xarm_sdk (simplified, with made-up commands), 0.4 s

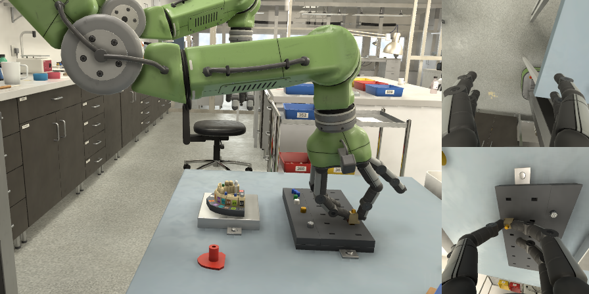R 570 -125 41, 22 16 -96, -97 16 -20, 9, tips 18 -24 147, 18 1 141, -18 8 146, -18 -99 132. L 453 332 157, 0 0 -100, 0 -100 0, 126, tips 18 74 147, 18 -74 147, -18 -74 147, -18 74 147. Base. Camera 306 -755 298, 9 97 -24, 100 -9 2
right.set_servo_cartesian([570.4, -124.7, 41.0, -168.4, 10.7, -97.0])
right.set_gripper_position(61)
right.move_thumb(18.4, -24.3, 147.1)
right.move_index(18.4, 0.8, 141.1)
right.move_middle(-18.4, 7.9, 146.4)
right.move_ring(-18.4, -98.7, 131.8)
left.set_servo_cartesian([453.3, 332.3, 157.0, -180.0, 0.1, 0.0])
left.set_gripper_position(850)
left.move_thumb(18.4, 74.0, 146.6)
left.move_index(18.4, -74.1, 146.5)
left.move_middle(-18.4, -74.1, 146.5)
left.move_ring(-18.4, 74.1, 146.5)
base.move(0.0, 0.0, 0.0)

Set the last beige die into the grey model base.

right.set_servo_cartesian([569.2, -120.3, 88.7, -168.3, 10.7, -106.5])
right.set_gripper_position(0)
right.move_thumb(18.4, -15.0, 144.2)
right.move_index(18.4, -9.6, 135.4)
right.move_middle(-18.4, 7.8, 146.5)
left.set_servo_cartesian([453.1, 332.3, 157.2, -179.9, 0.0, 0.0])
base.move(-0.2, 0.0, 0.0)
